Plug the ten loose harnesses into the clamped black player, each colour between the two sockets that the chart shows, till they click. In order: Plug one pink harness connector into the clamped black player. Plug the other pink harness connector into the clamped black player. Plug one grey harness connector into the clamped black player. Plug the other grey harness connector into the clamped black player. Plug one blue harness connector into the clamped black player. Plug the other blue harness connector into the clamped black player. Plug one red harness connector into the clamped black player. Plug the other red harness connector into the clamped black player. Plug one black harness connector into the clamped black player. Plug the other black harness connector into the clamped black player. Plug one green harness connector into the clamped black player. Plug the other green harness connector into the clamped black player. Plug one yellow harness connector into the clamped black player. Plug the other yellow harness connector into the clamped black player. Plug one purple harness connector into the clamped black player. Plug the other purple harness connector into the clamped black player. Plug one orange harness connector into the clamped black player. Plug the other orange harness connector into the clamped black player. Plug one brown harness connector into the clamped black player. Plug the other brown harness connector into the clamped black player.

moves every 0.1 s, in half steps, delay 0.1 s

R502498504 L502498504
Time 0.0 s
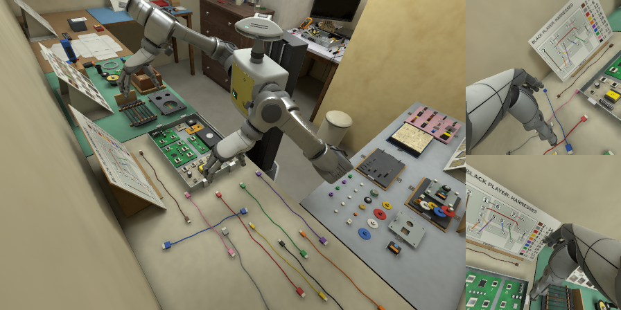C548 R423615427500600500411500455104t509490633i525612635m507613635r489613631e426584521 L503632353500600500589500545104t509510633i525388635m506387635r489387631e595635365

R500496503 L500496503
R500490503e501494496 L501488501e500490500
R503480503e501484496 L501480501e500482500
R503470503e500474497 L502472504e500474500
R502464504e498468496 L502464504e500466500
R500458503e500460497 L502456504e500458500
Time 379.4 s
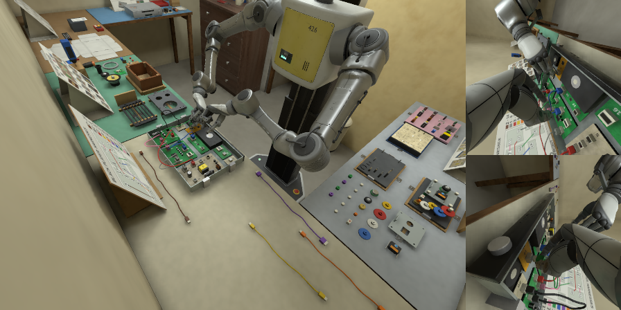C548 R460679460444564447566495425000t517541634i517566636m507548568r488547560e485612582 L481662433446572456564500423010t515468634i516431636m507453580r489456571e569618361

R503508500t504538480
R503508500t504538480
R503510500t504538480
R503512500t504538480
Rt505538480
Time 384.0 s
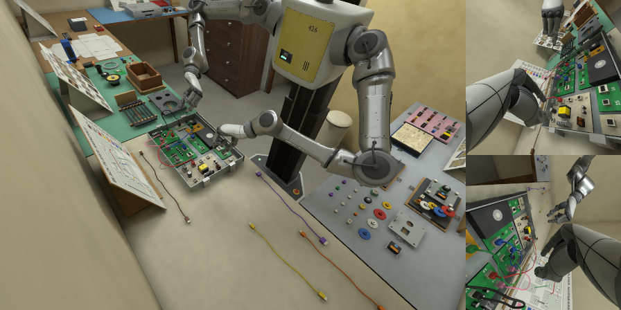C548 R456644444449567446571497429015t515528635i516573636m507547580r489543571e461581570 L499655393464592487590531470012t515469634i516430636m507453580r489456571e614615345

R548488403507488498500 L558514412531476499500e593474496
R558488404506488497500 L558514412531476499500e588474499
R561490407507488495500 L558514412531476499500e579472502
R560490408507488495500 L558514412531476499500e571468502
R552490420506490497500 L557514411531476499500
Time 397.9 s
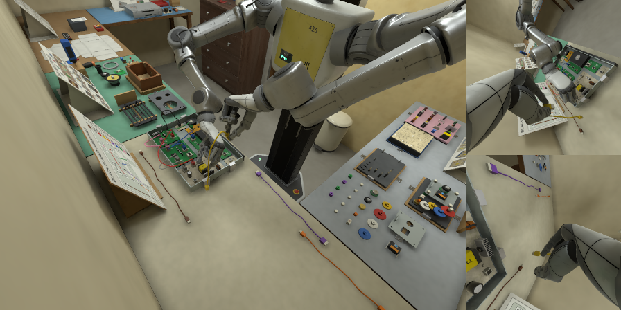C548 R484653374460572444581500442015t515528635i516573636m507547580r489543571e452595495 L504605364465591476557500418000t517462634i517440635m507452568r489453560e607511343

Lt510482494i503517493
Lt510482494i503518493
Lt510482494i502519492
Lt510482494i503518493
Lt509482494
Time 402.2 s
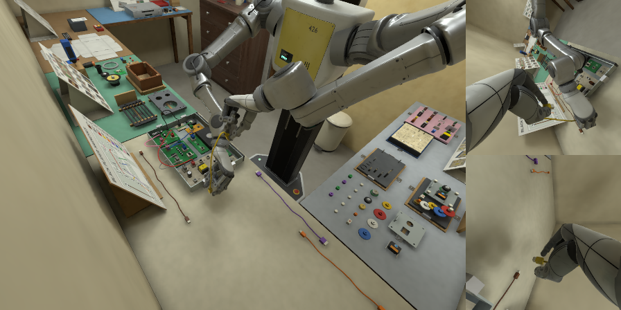C548 R492663354447569451568500427015t515528635i516573636m507547580r489543571e469614477 L504605364465590476557500418000t517462633i517439635m507452568r489453560e607511343

Rt501505500i500496500 Lt507483494
Rt501507500i500494500 Lt507483494
Ri500494500 Lt507483494
Rt501506500i500494500 Lt507483494
Rt501505500i501494500 Lt507483494
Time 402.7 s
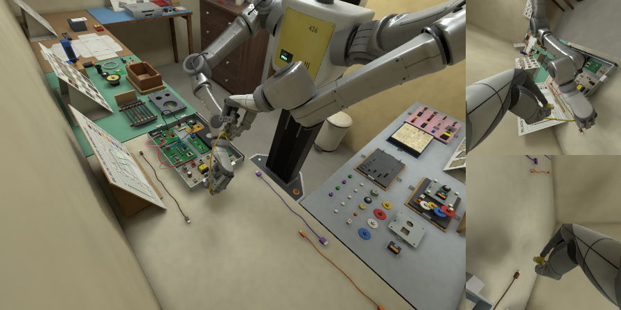C548 R491663354447569451568500427006t516534635i517567636m507547580r489543571e469614477 L504605364465590476557500418000t517462633i517439635m507452568r489453560e607511343

Rt501505500i501494500 Lt507483494
Rt500501499 Lt507483494
Rt502516495i503483494m500500499r500500499 Lt507483494
Rt504532487i506469485m500500497r500500497 Lt507483494
Rt506543478i508459475m500500496 Lt507483494
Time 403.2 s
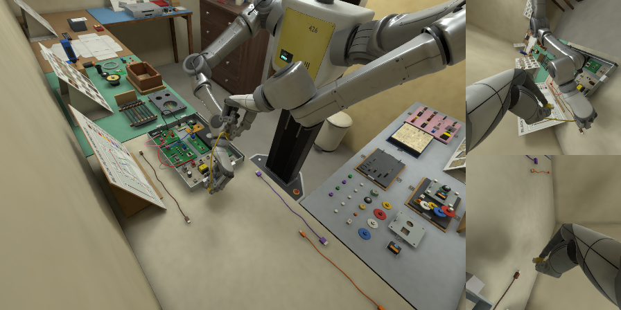C548 R492663354447569451568500427000t517538635i518561636m507547580r489544571e469614477 L504605364465590476557500418000t517462633i517439635m507452568r489453560e607511343

Rt506542478r500500497 Lt507483495
Rt506541478m500500497r500500497 Lt507483495
Rt505541478m500500497r500500497 Lt507483494
Rt505541478m500500497r500500497 Lt507483494
Rt505541478m500500497r500501497 Lt507483494
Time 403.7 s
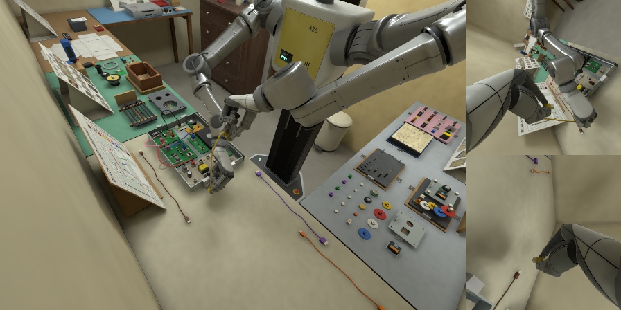C548 R491663354447569451568500427000t517540634i518561636m507547574r489544566e469614477 L504605364465590476557500418000t517462634i517439635m507452568r489453560e607511343

Rt505541478m500500497r500501497 Lt506483494
R498494511t505541478m500500497r500501497 L500500506t506483494
R491488527t505541478m500500497 L502502507499500501500t506483494
R484482547499502501500t505541478m500501497r500501498 L503506511496500504500t506483494
R477478566497502500500t505541478 L503508514496498507500t506483494i503520492
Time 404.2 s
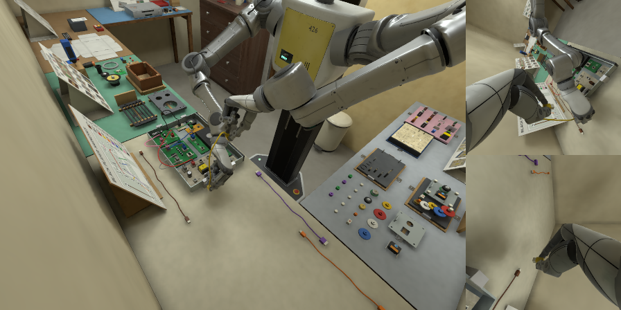C548 R490662357447569451568500427000t517540634i518561636m507547569r489545561e468614479 L505605364464590475557500418000t517462634i517439636m507452568r489453560e607512343

R472472581t505541478m500501499r500502499 L505512518495498509500t506483494
R467468589499502499500t505541478 L504514520493498510500t506483494
R465470595t505541478 L500522524495498512500t506483494
R463474596499502501500t505541478 L493530531495498512500t506483494
R463478596497502500500t505541478 L485538540494498513500t506481493i504522490
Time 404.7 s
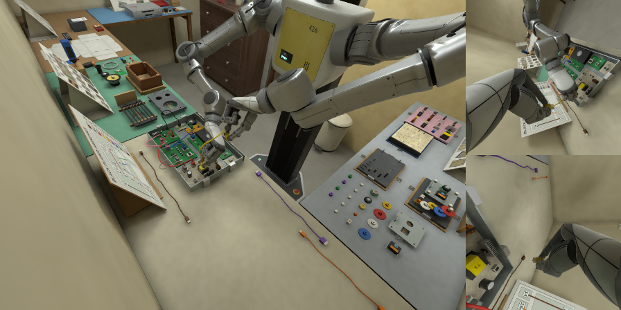C548 R482654379446568450567498426000t517540634i518561636m507548568r489547560e459611499 L504610369457585470559501419000t517462634i517440636m507452568r489453560e609519339

R465480595499502499500t505541478 L474548552494498513500t506477491i505525488e451572480
R466482594499504499500t505541478 L465560562494498513500t507473489i506529486e433580482
R464480592t505541478 L459566568492498515500t507469486i505533482
R466478591497502500500t505541478e491462592 L456570571492496515500t508466483i508535479
R467476592497502500500t505541478 L456570571494496513500t508462480i509538477
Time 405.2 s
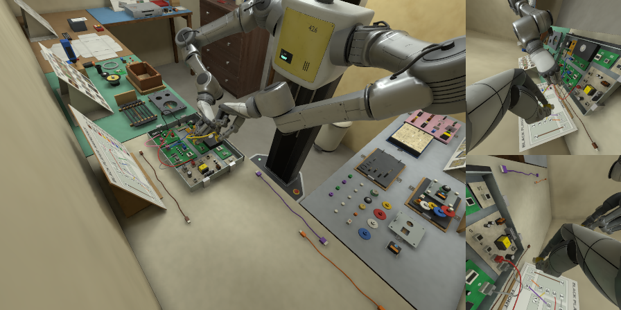C548 R472649404446567450565497424000t517540634i518561636m507548568r489547560e454605526 L495625383449578464560502420000t517462634i517440635m507452568r489453560e596538334

R467478592t505541478 L456572571494498513500
R469476588499502499500t505541478 L456574568492498515500e413598521
R471478579t505541478 L462578563494498513500t508463481e423598530
R476482568500502500500t505541478 L467584554496500510500e438600533
R481484553499502501500t505541478 L475588542498500509500
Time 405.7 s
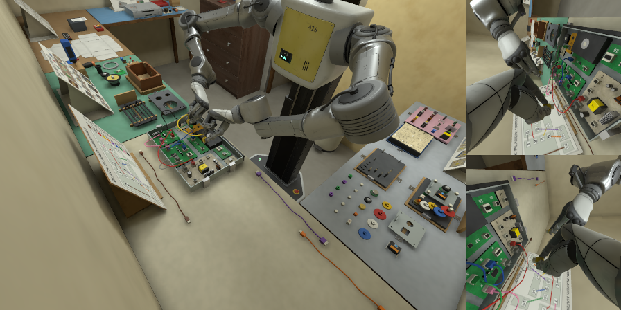C548 R464643426445567450564495423000t517540634i518561636m507548568r489547560e455594551 L483645400442570458562504422000t517461634i517440635m507452568r489453560e573562339

R488488540t505541478 L483592530
R491492527t505541478 L488592522e483590528
R494498519t505541478 L494586513499500501500e490576526
R496502513t505541478 L496572507e497564521
R499504507t505541478 L499554504e502548515
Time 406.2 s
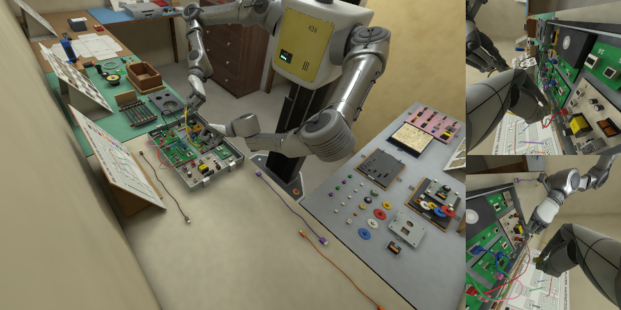C548 R460642435445566450564495423000t517540634i518561636m507548568r489547560e458588562 L478668406441568457563505422000t517461634i517440635m507452568r489453560e566586346

R503506503t505541478 L503540503t507465482i508537478
R504506501t505541478 L503526500t506469485i507534481
R503504500t505541478 L503516500t505476490i505527487m500499499r500500499
Rt505541478 Lt505484494i503519492
R503498500t505541478 Lt505483494
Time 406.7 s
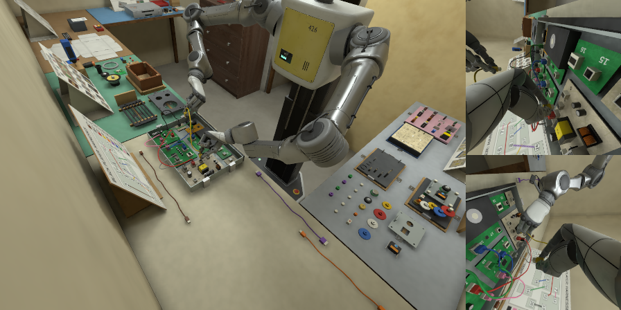C548 R460643436445566450563495423000t517540634i518561636m507548568r489547560e459589563 L478677407440568457562505422000t517462634i518440635m507451567r489453560e566595349

Rt505541478 L503498500t505483494
Rt505541478 Lt505482494m500501501r500500501
Rt505541478 Lt505482494
Rt505541478 Lt505482494
Rt505541478 Lt505482494
Rt505541478 Lt505482494
R506498497t505541478 L504498498t505482494
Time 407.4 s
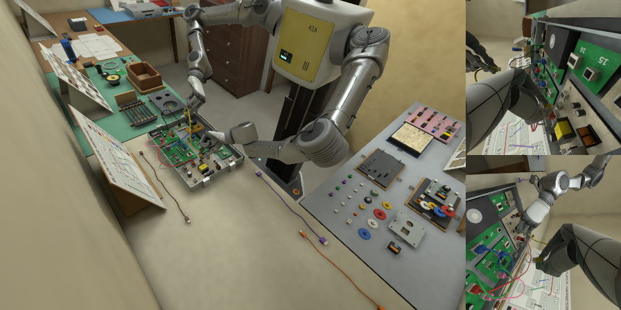C548 R460643436445566450563495423000t517540634i518561636m507548568r489547560e459589563 L478677407440568457562505422001t516463634i517440635m507452568r489453560e567595349

Rt505541478 L506498497t505482494
Rt505541478 Lt505482494
Rt505541478 Lt505482494
Rt505541478 Lt505482494
Rt505541478 Lt505482494
Rt505541478 L500502500501504499500
Rt505541478 L500508500501506499500
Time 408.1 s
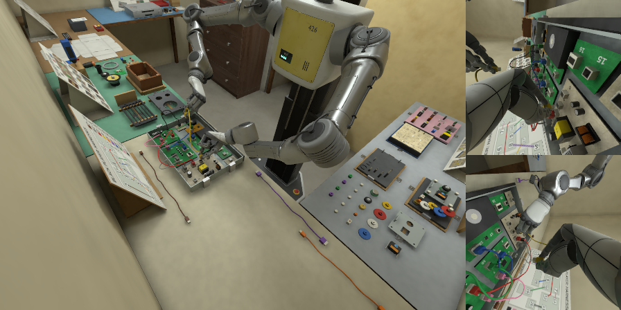C548 R460643435445566450563495423000t517540634i518561636m507548568r489547560e459589562 L478677406440568457562505422001t516463634i517440635m507452568r489453560e567595349

Rt505541478 L501510499501506499500
Rt505541478 L503508500
Rt505541478 L503506500
Rt505541478 L501506501
Rt505541478 L501506501
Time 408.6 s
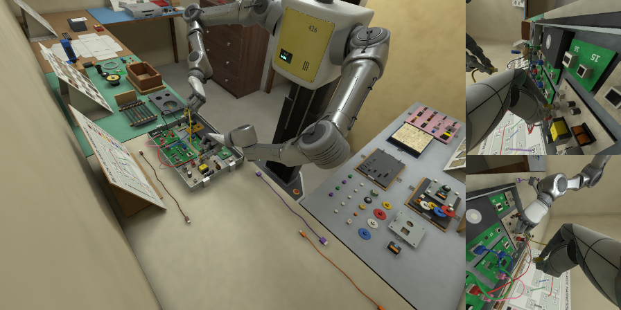C548 R460643435445566450563495423000t517540634i518561636m507548568r489547560e459589562 L478679406440569460560505420001t516463634i517440635m507452568r489453560e568597349

Rt505541478 L503508500t504482494
Rt505541478 L503512497t505478492i504522490
Rt505541478 L501514496t505474489i505526487
Rt505541478 Lt506470487i506530484
Rt505541478 Lt506467485i506533481
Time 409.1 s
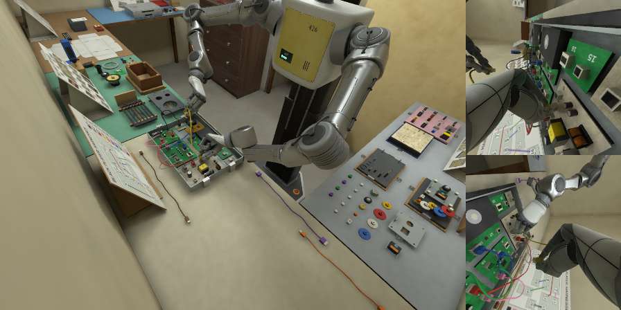C548 R461643435444566450563495423000t517540634i518561636m507548568r489547560e459589562 L478680407439568460560505420000t516462634i518441635m507452568r489453560e568599350

Rt505541478 Lt507464482i508536478
Rt505541478 Lt507462481i509538477
Rt505541478 Lt507462481
Rt505541478 L500512494t507462481
Rt505541478 L498516496e495506506
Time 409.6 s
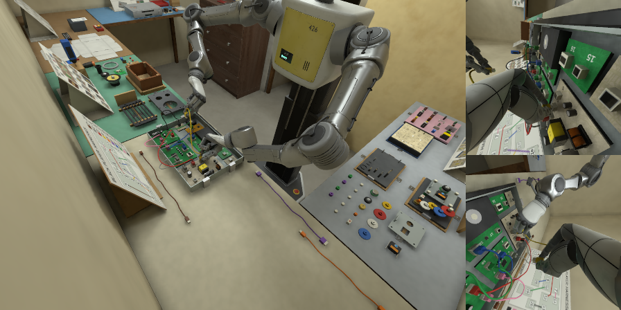C548 R461643435445566450563495423000t517540634i518561636m507548568r489547560e459589562 L478681407439568460559505420000t517462634i518441635m507452568r489453560e568599350

Rt505541478 L497516494e495506506
Rt505541478 L495514493
Rt505541478 L500512494t505462480i508537477
Rt505541478 L501512496t505462480
Rt505541478 Lt505462480
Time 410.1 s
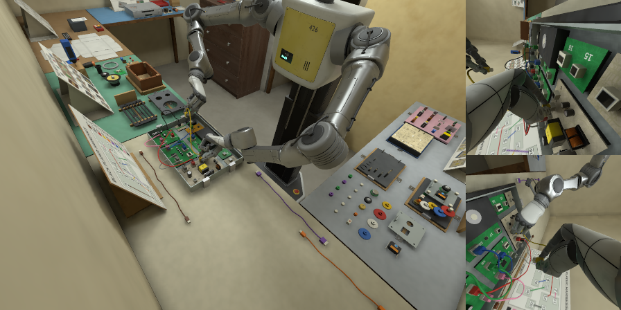C548 R461643435444566450563495423000t517540634i518561636m507548568r489547560e459589562 L478682406439568460560505420000t517462634i518441635m507452568r489453560e568599350

Rt505541478 Lt505462480
Rt505541478 Lt505462480
Rt505541478 Lt505462480
Rt505541478 L500510497t505462480
Rt505541478 L501506499t505462480
Rt505541478 L503500500t503469486i506531483
Rt505541478 Lt501487496i502513495
Rt505541478 Lt500500499i499500500
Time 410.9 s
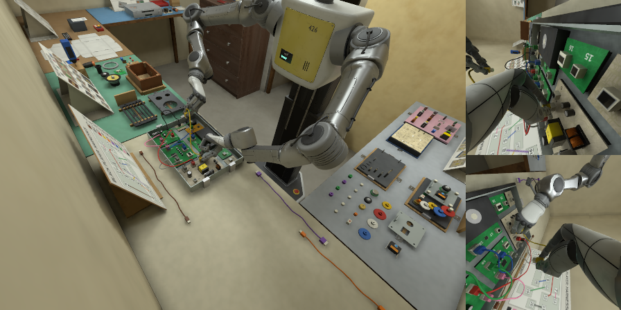C548 R460643435445566450563495423000t517540634i518561636m507548568r489547560e459589562 L478682406440569460560505420000t517462633i518441635m507452568r489453560e568599350

Rt505541478 Lt500500499i500499500
Rt505541478 Lt500500499
Rt505541478 Li500500499
Rt505541478 Lt500501500i500498499
Rt505541478 Lt499505501i499493500m500500502r500501503
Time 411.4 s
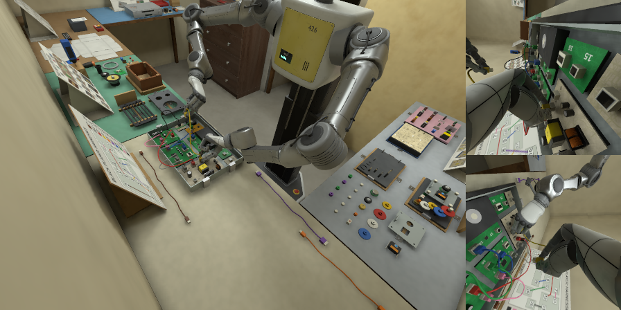C548 R460643435445566450563495423000t517540634i518561636m507548568r489547560e459589562 L478682406440569460560505420003t516465633i517438635m507452568r489453560e568599350

Rt505541478 Lt499506501i499491500m500500505r500501505
Rt505541478 Lt499503501i499495501m500501504r500501506
Rt505541478 L503496500t500500501m499501507r500501506
Rt505541478 L507490504m499500505r500502505
Rt505541478 L513482509m500499504r500502504
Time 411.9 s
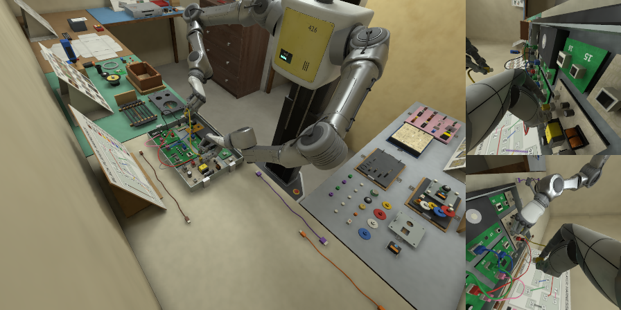C548 R460643435445566450563495423000t517540634i518561636m507548568r489547560e459589562 L478682406440569460560505420011t515469634i516430636m507453575r489455568e568599350

Rt505541478 L520464513t500499500m500500502
R506498500t505541478 L528446517m500500502
R515502492t505541478 L540434512499498499500m500500502e495444482
R529508486t505541478 L552432502498496496500m500500502e503436476
R548518474t505541478 L563442487498496493500e521444471
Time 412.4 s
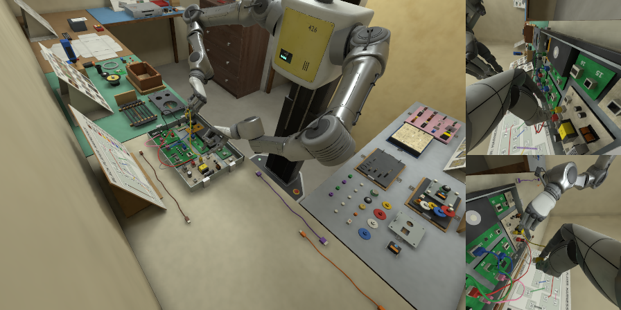C548 R462644434445566450563495423000t517540634i518561636m507548568r489547560e459590562 L485670410440569459560505420010t515468635i516431636m507452579r489457571e568591347

R562530465t505541478 L575462474498496493500e538456467
R561548463t505541478 L569478469498496493500m500500501e540466471
R551568471t505541478 L555488472500496494500e536478479
R536584481t505541478 L535494483498496496500
R522592491t505541478 L519498491
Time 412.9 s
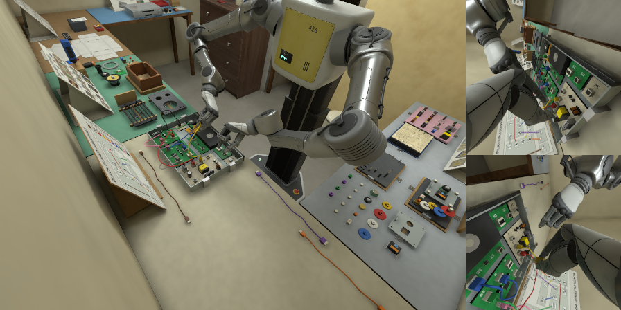C548 R475657426444566450563495423000t517540634i518561636m507548568r489547560e462607553 L501662403446572457563501422010t515468635i516431636m507453580r489457571e576580339

R511584497t505541478 L511498497
R507566498500500500500t505541478
R506546500t505541478
R504530501t505541478
R501514501t505541478
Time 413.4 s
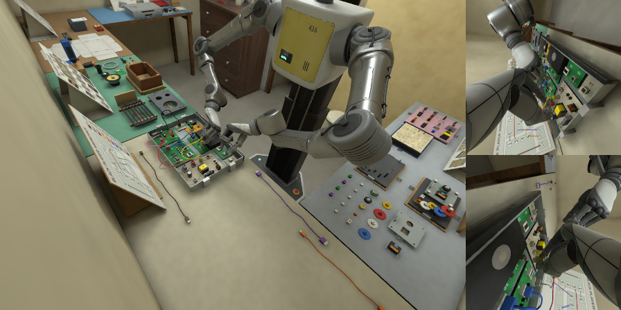C548 R478675425444566450563495423000t517540634i518561636m507548568r489547560e471622551 L503662403447572456564500423010t515468635i516431636m507453580r489457571e578579338

R503504500t505541478
Rt505541478
Rt505541478
R501498501t505541478 L503498500
Rt505541478
Rt505541478
Rt505541478
Rt505541478
Rt505541478
Rt505541478
Rt505541478
Rt505541478
Rt505541478
Rt505541478
R501502501500502497500t505541478
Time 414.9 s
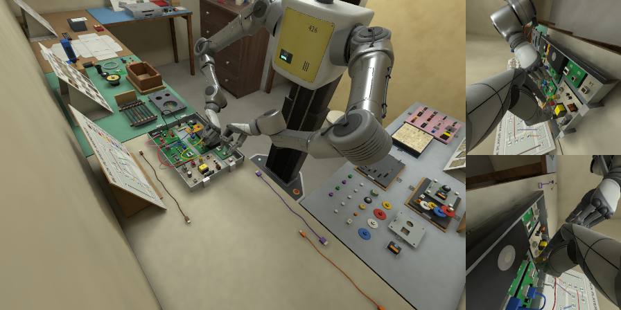C548 R478676425444566450563495423000t517540634i518561636m507548568r489547560e472624552 L503662402447572456564500423010t515468635i516431636m507453580r489457571e578579338

R501508501t505541478
R501510501500500497500t505541478
R501508501t505541478
R500506500t505541478
R501506499t505541478
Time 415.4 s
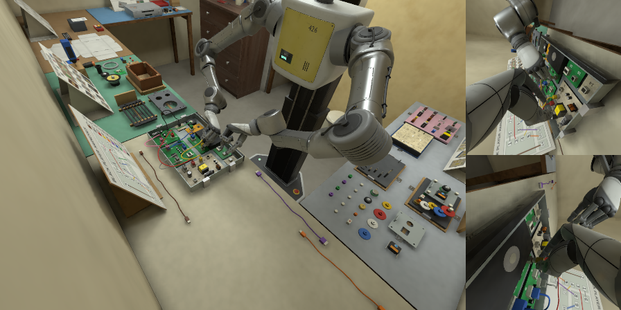C548 R478679425446568450563493422000t517540634i518561636m507548568r489547560e473625552 L503662402447572456564500423010t515468635i516431636m507453580r489457571e578579338

R503508500t505541478
R501510501t505541478
R501510501t505541478
R501512501t506541478
R501512501t506541478
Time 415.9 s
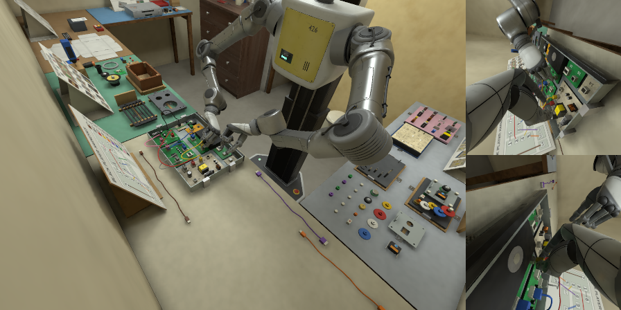C548 R478680425445567450563493422000t517540634i518561636m507548568r489547560e475626552 L504662403447572456564500423010t515468635i516431636m507453580r489457571e578579338

Rt506541478
Rt506541478
Rt506541478
Rt506541478
R501512501t506541478
R500516500t506541478
R500518500t506541478
R499514499t506541478
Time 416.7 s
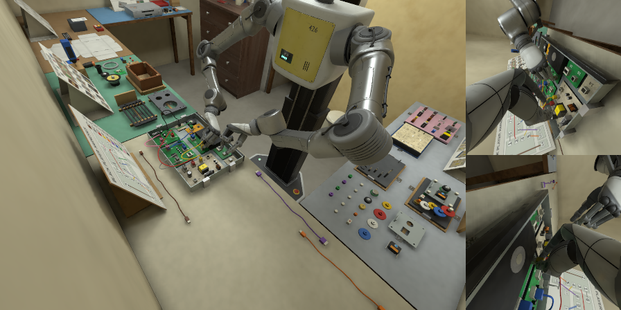C548 R478681425445567450563493423000t517540634i517561636m507548568r489547560e475627552 L503662403447572456564500423010t515468635i516431636m507453580r489457571e578579338

R500512500t506541478
R501512501t506541478
Rt506541478
Rt506541478
Rt506541478
Rt506541478
R501510501t506541478
R501506501t506541478
R503500500t504534484i507466482
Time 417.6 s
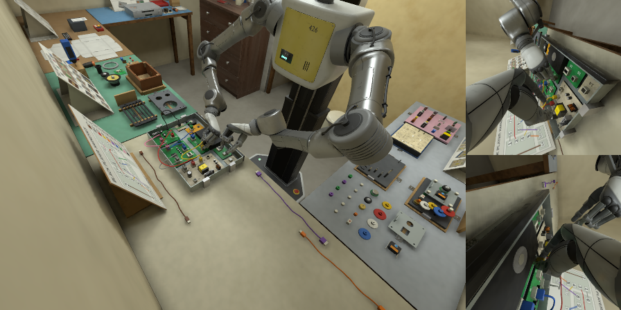C548 R478682425445567450563493423000t517540634i517561636m507548568r489547560e476627552 L503662403447572456564500423010t515468635i516431636m507453580r489457571e578579338

R503500500t501514495i502486495
Rt500500499i500501500
R501500501t500499500
Ri500501500
hold
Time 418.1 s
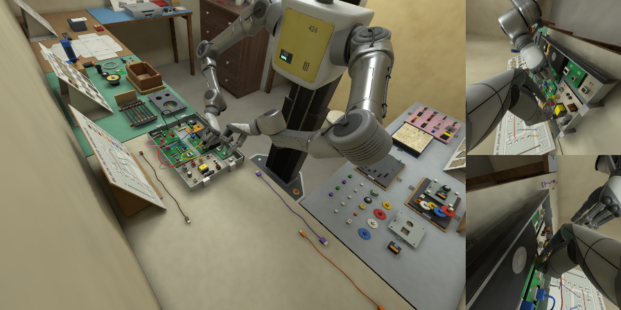C548 R478682425446568450563493422002t516538634i517563636m507548568r489547560e475627552 L503662402447572456564500423010t515468635i516431636m507453580r489457571e578579338

Rt500499500i500502500
Rt499495499i499505499m500500502r500499503
Rt499492499i499507498m500500505r500499505
Rt499495500i499504500m500499504r500499506
R503498500t500499500m500499507r500499506
R507492504m499500505r500499505 L501494493506496500500t500504500i500496500
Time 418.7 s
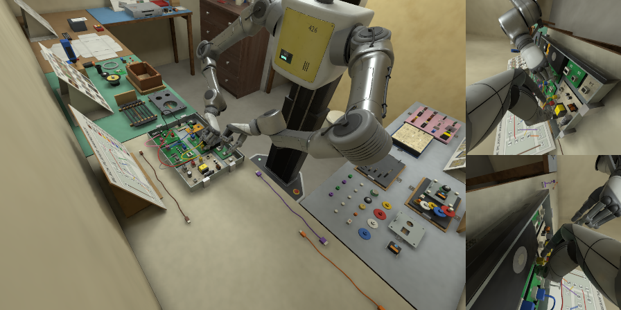C548 R478682425446568450563493422012t515531634i516570636m507548572r489546566e475627552 L503662402447572456564500423010t515468635i516431636m507453580r489457571e578579338

R513484509t500501500m499501504r500498504 L501486484514490499500t499505500i500495500
R519468515m500500502 L502480477523484499500
R525450517m500500502 L503476470527482497500
R519430512m500500502r500500501 L503474467531480496500
R509416502500498500500t500499500i500500499m500500502e450440489 L501472466531478496500
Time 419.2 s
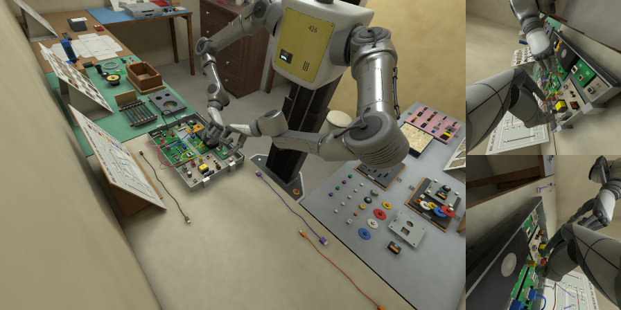C548 R482674428446568450563493422010t516532634i516570636m507547578r489543571e474624554 L503658397453580463572511432017t515473635i517426636m507453580r489457571e586578335

R488410484503494500500t499496500i500504499e432422470 L503474464531478496500
R472412469504492498500t499493500i500507500e429414456 L506480467531478496500
R467416453504490498500 L513488468531478496500
R468422443506486500500 L523496469532478497500
R479434434508480500500 L531504472531478499500e564518496
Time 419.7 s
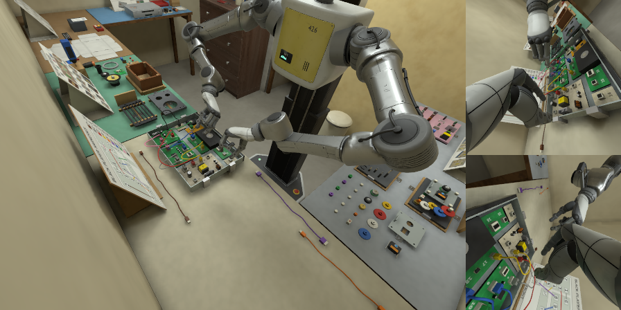C548 R476652421449569448568495427020t514525634i516576636m507547580r489544571e458605547 L505653389463591479585524453018t515473635i516426636m507453580r489457571e600576332

R493448431511476497500 L536510473530478497500e564522499
R504462436511476497500 L536514476531478496500e564524501
R509474449510480498500 L537514474531478496500
R507484471506488500500 L537514474530478497500
R505494491501494499500 L537514477531478496500
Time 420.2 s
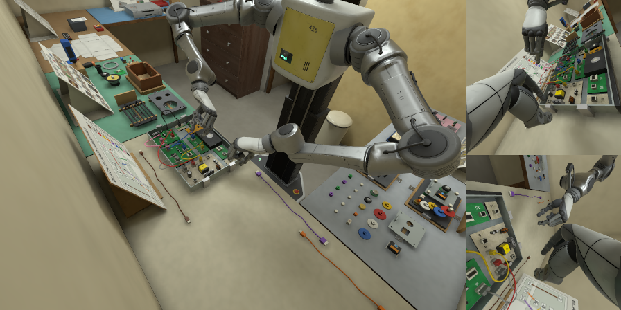C548 R476641404460574446581500441020t514525634i516576636m507547580r489544571e446581526 L515657382469595499593531480018t515473635i516426636m507453580r489457571e618581331

L536514479531478496500
L536514476530478497500
L534514474530478497500
L536516473531478496500
L536516476531478496500
